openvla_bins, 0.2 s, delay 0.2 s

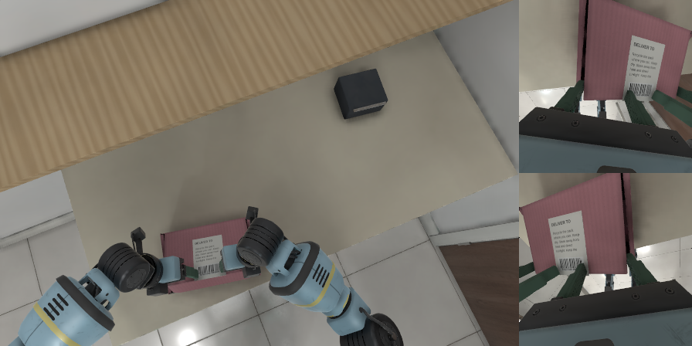R -48 219 890, -24 42 87, 94 -10 31, 72. L -193 248 880, 29 34 89, 94 -25 -21, 73. Base. Camera 1069, 1 -24 -97

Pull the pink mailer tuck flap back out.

127 120 122 122 129 126 165 127 121 122 121 129 130 166 128 128 128
